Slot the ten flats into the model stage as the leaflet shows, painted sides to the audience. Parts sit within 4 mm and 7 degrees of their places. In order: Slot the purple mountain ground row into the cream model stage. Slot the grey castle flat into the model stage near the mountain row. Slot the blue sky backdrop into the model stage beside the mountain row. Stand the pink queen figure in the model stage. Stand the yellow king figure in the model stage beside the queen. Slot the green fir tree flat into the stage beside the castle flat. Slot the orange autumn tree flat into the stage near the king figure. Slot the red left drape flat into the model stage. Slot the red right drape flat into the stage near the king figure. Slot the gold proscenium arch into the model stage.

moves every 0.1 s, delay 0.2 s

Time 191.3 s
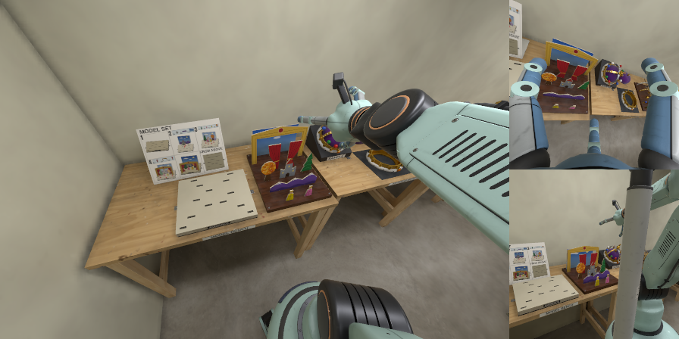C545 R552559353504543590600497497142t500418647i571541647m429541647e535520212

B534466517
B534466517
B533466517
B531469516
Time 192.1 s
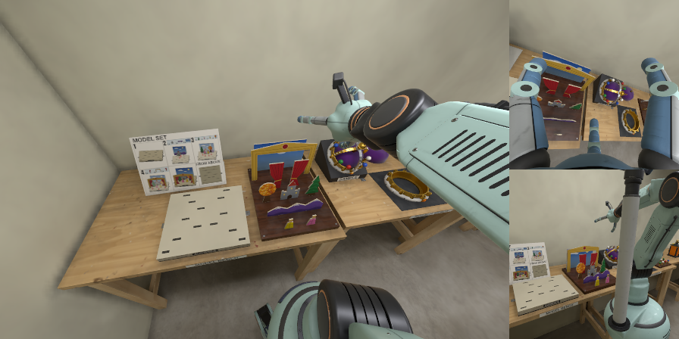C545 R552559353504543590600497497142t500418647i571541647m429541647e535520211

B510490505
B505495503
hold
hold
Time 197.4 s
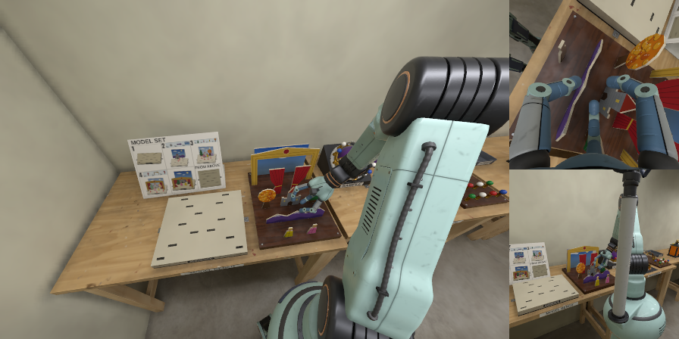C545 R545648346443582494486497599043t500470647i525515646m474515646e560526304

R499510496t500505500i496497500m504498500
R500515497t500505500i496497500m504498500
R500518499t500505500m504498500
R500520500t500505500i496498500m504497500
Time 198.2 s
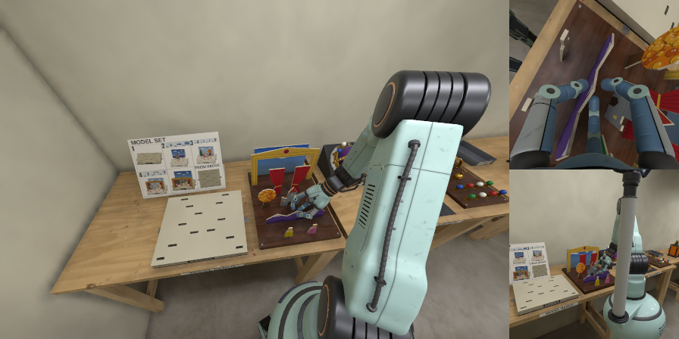C545 R545661345443582493485498599021t500483647i517510646m483509647e563532313

R500505500t500505500i496497500m505498500
R500502500t500505500i496497500m505497500
Rt500505500i496497500m505497500
Rt500500499i495497500m500499500
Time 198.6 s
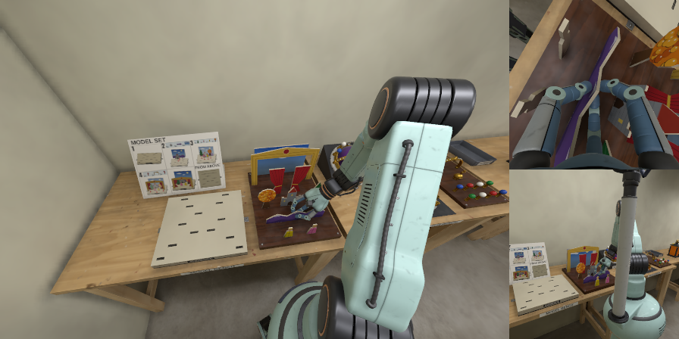C545 R545664345443582493485498599010t500488647i512507647m488507647e564534315

Rt500499499i495496499
R500501500i494496499
Ri494496499
Rt500506497i494496496m507496496
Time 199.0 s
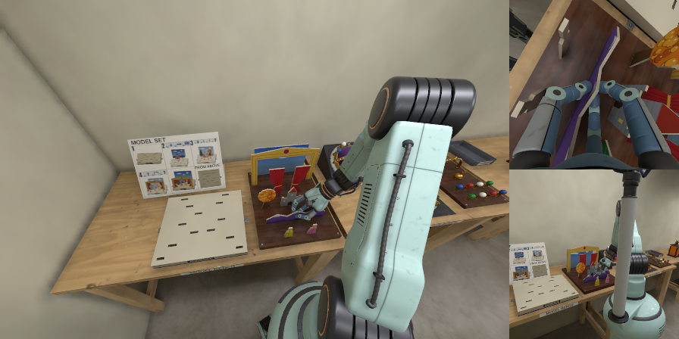C545 R545664345443582493485498599008t500487647i508506647m489507647e564534315

Rt500515492i485490488m518490489
Rt500522487i477485480m525485481
R500498500t500523486i476483479m524485481
R500489500m522485482
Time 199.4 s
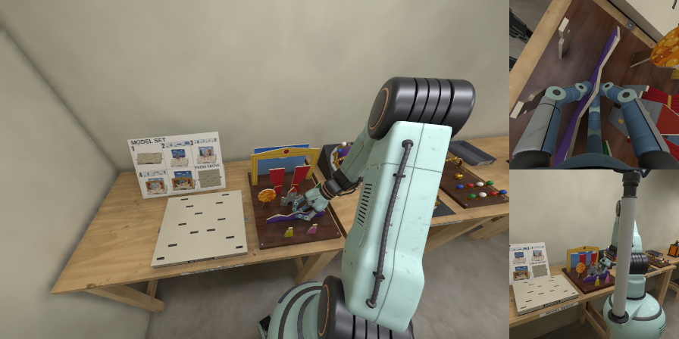C545 R545664345443582493485498599001t500489646i505505645m494505645e564534315

R500479500m524485480
R496470499i478483480
R490465497
R477474493i476484478
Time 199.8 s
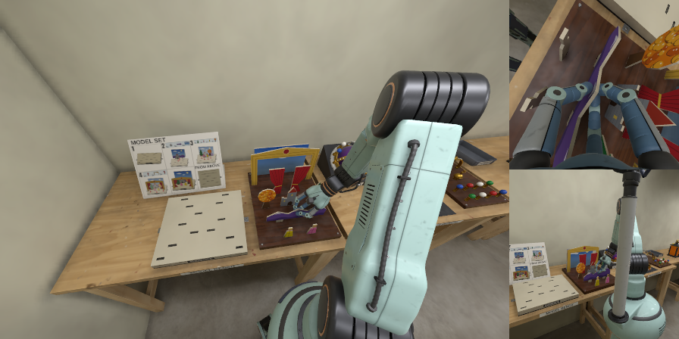C545 R544655345443582493485498599000t500489646i505504645m494504645e561529309

R464484489
R454491487
R450494486
R447496488
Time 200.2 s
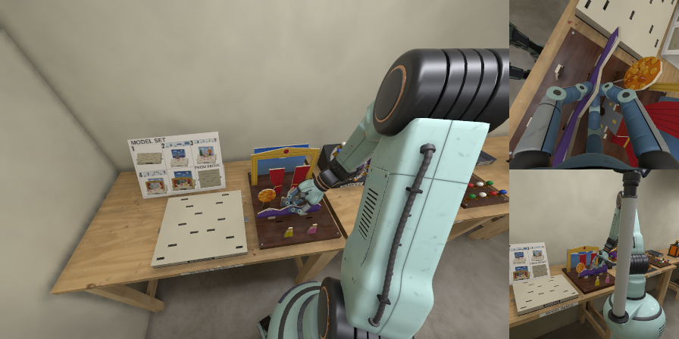C545 R530647340443582493485498599000t500489646i504504645m494504645e552522300

R446496492
R445497498
R445498503
R446499511
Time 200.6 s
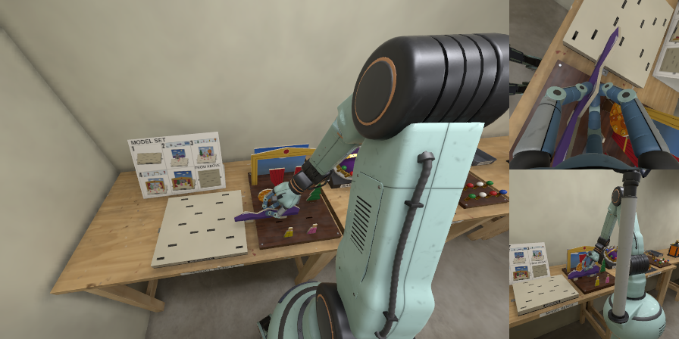C545 R506645337444582493485498599000t500489646i504504645m494504645e541519296

R448499517
R449500521
R450501524
R450501525
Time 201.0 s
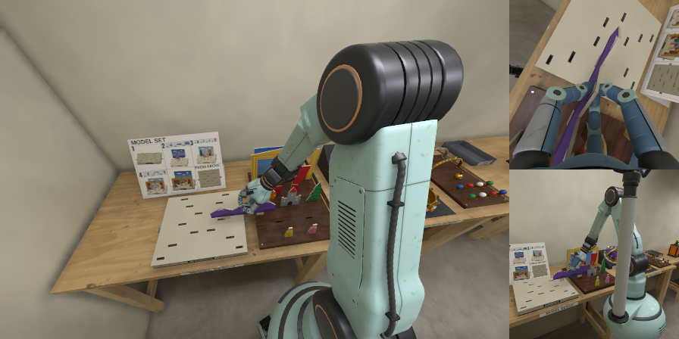C545 R483645343444582493485498599000t500489646i504504645m494504645e532522299

R450501526
R450501526
R451501525
R453501524
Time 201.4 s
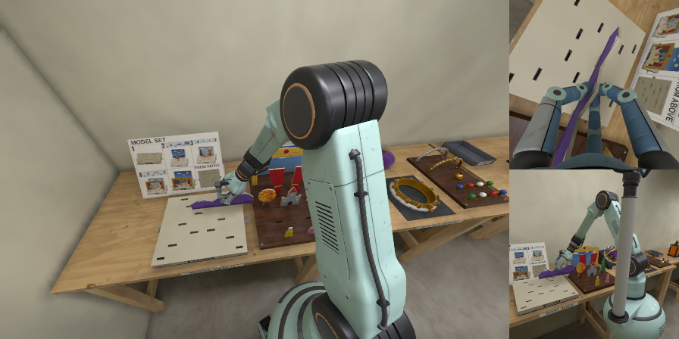C545 R461646354444582493485498599000t500489646i504504645m494504645e521529306

R455502523
R466506518500501501500
R479510512
R491514507
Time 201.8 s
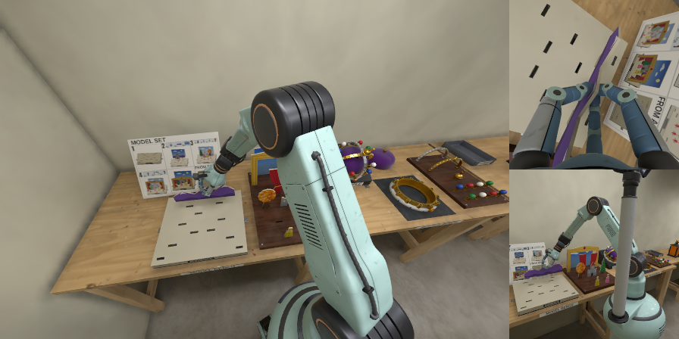C545 R443647363444582493485499599000t500489646i504504645m494504645e512537312

R498516503
R500513501
R500507500
R500503500
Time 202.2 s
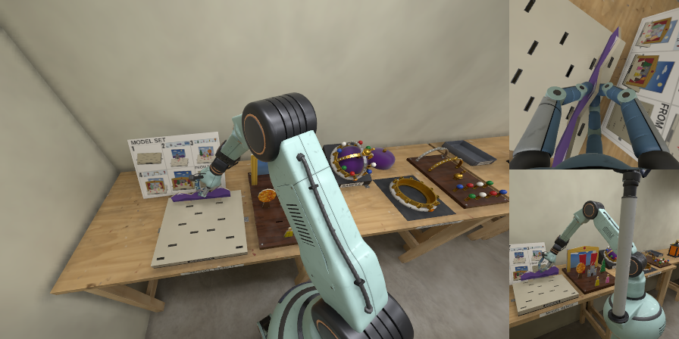C545 R440653365443582493486498599000t500489646i504504645m494504645e509542315

hold
R501501501
hold
R500500500
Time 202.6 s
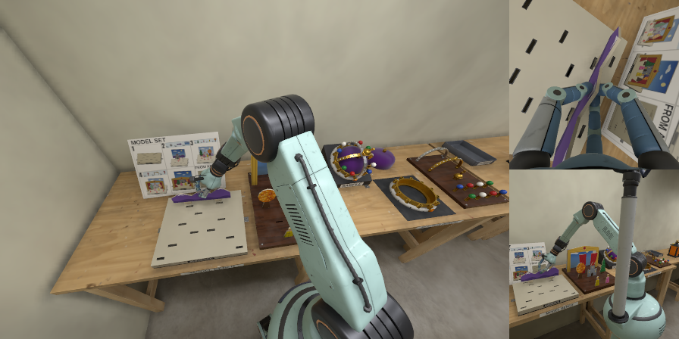C545 R440654365443582493486498599000t500489646i504504645m494504645e509542316

hold
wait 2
R500501500498499499500
R500502499497498499500
R500504499498498499500
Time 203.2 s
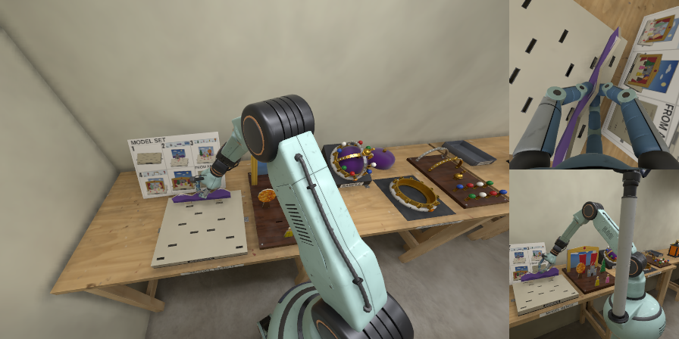C545 R440654365444582492485499599000t500489646i504504645m494504645e509543316

R500505500
R500506500
R500507500
R500509500
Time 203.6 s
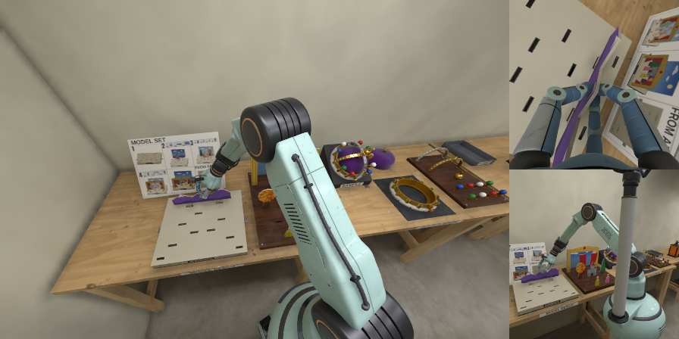C545 R440656364444583490484501599000t500489646i504504645m494504645e508544317

R500510500
R501511500
R501511500
R500508500
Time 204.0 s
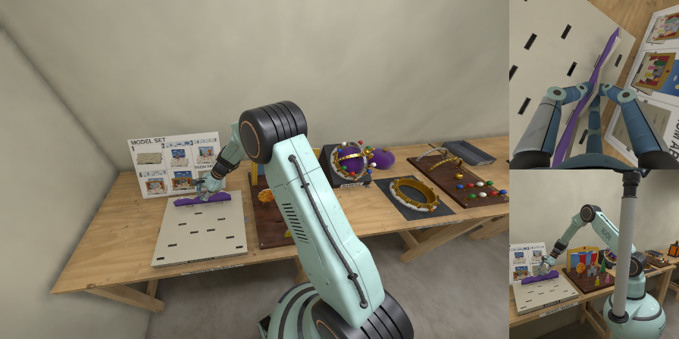C545 R440661364444583490484501599000t500489646i504504645m494504645e507547319

R500505500
hold
hold
Rt500517490i481488485m518489486
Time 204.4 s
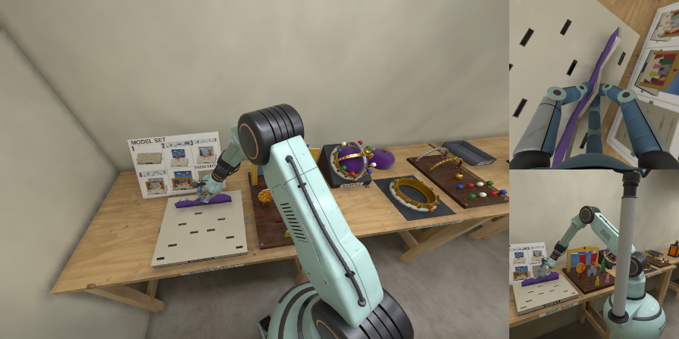C545 R440663364444582490484501599000t500489646i505504645m494505645e507548320

R500500500t500506497i493495496m507496496
R500499500t500499500i501500500m499500500
R500497500t500497500i502501500m497501500
R500491500t500496500i504502500m496502500
R500482500t500489500i512506500m490505501
R502471500t500489500i512505500m490505501
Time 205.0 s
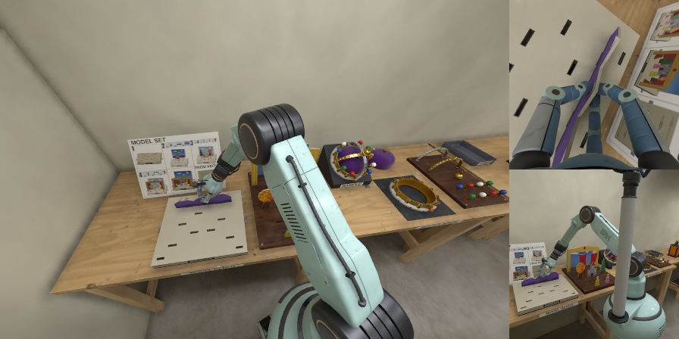C545 R440662364444583490484501599006t500486646i507506646m492506645e507547319

R507465499t500495500i509504501
R519468499i505502501m496502501
R531477499
R540485499500500500500
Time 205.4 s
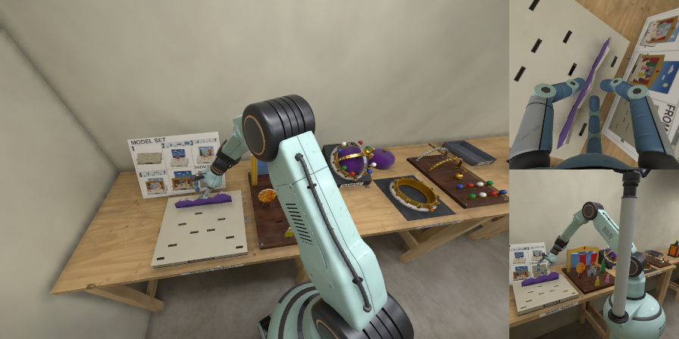C545 R443649364444582490484501599028t500476646i518511646m482511646e512539314

R547489499m499500500
R550491499500500499500
R550491499
R550491499
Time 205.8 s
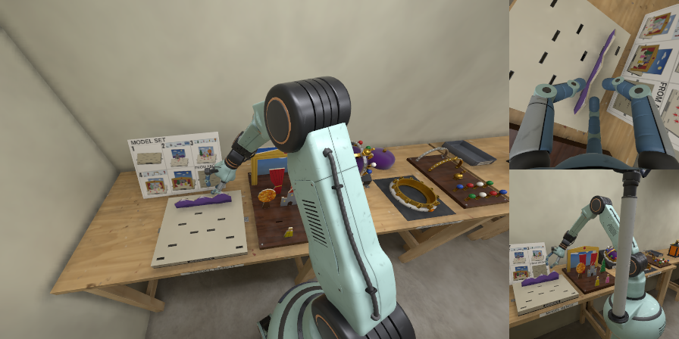C545 R462642364444582491484501599029t500477646i519511647m481511647e523531310

R550491498500500499500
R550491498501500499500
R550491499
R550491499
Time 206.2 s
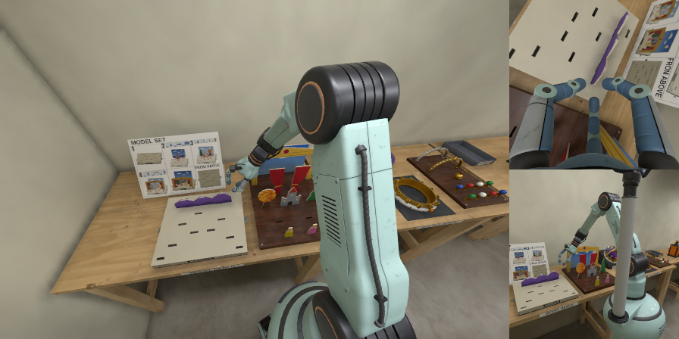C545 R484638363445583491485500599029t500477646i519511647m480511646e533526306

R551492500
R551493501500500499500
R551494502
R551495503501500499500
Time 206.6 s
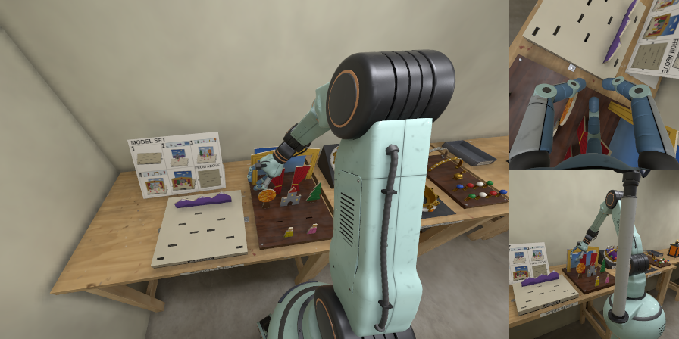C545 R506634362445583492485500599029t500477646i519511647m480511646e543523303

R550496503
R549497503500500499500
R546498504
R535502504500500499500
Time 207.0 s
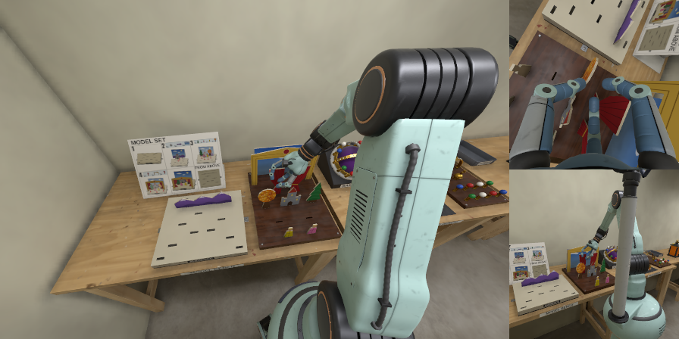C545 R528632363445583493485499599029t500477646i519511647m480511646e551524303

R522506503501500499500
R511511501
R503514500500500499500
R500511500
